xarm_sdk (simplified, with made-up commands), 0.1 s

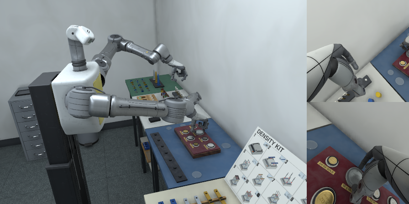R 661 165 43, 0 -1 -100, 97 25 0, 29, tips 15 20 123, 17 81 124, 7 48 68, -11 46 60. L 580 410 292, 0 0 -100, -100 2 0, 14, tips 16 -29 123, 18 -72 124, 7 -47 80, -11 -44 71. Base. Camera 335 -1167 851, 4 91 -40, 100 -7 -6
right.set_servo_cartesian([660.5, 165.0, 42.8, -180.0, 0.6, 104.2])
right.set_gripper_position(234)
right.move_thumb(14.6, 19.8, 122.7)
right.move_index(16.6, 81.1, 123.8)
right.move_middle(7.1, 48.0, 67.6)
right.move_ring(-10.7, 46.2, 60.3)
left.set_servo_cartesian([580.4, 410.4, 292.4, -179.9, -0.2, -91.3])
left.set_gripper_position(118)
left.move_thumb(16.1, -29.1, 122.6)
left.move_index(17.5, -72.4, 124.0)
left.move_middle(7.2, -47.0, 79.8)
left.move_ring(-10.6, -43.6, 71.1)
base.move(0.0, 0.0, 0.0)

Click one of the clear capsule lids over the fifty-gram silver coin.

right.set_servo_cartesian([659.9, 164.8, 40.6, -180.0, 0.6, 104.2])
right.set_gripper_position(113)
right.move_thumb(15.6, 28.2, 120.8)
right.move_index(17.6, 73.7, 122.0)
right.move_middle(7.1, 47.5, 68.3)
right.move_ring(-10.7, 46.2, 60.2)
left.set_servo_cartesian([580.4, 410.3, 292.2, -179.9, -0.2, -91.3])
left.set_gripper_position(119)
left.move_thumb(16.4, -29.9, 122.5)
left.move_index(17.3, -72.3, 124.0)
left.move_middle(7.2, -47.1, 79.9)
left.move_ring(-10.6, -43.6, 71.2)
base.move(-0.1, 0.0, 0.0)
